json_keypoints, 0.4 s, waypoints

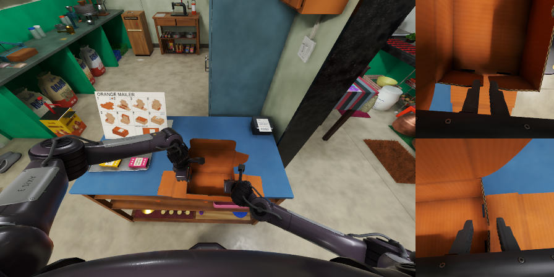R 443 -129 870, 57 -4 -82, -6 -100 0, 36. L 465 98 878, 0 -9 -100, -100 6 0, 14. Base. Head 0 50. Camera 132 0 1577, 64 0 -77, 0 -100 0
{"right": {"points": [374.0, -125.1, 968.2, 444.6, -101.4, 870.0, 441.1, -157.3, 870.0]}, "left": {"points": [465.1, 109.0, 997.3, 447.8, 99.2, 877.7, 482.2, 97.1, 877.9]}, "base": [0.0, 0.0, 0.000], "head": [-0.001, 0.872]}

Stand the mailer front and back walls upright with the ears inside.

{"right": {"points": [385.9, -125.6, 932.8, 455.3, -119.9, 834.6, 454.1, -139.8, 834.5]}, "left": {"points": [464.7, 109.6, 991.1, 446.2, 100.0, 871.5, 481.8, 97.8, 871.5]}, "base": [-0.1, 0.0, 0.000]}
